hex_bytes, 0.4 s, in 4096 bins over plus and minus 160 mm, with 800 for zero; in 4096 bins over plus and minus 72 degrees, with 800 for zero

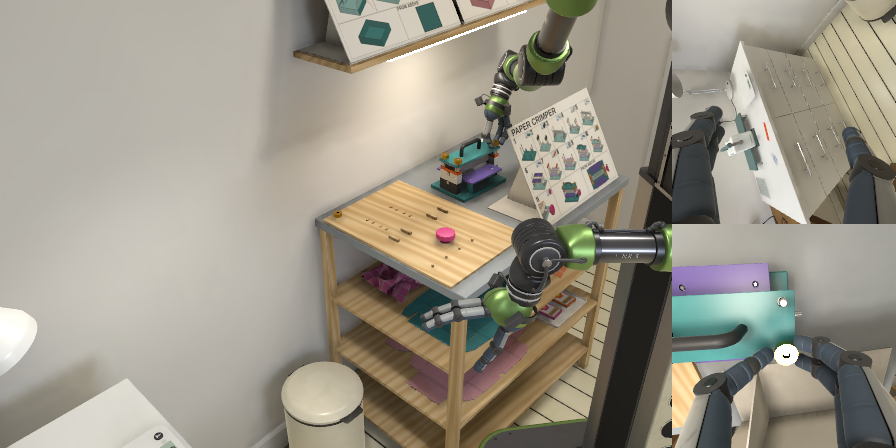R 448 862 1843, 3 100 4, 75 -5 66, 21, tips 0 -20 144, 12 19 146, -12 18 146. L 170 797 869, -76 64 -1, 64 76 1, 126, tips 0 75 145, 12 -74 147, -12 -74 147. Base. Camera 996, -3 52 85, 100 6 0

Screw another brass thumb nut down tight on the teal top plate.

7EE8037FE7FF8383A7D5D800800800800800800800800800800800800800800800000800800800800800800800800800800800800
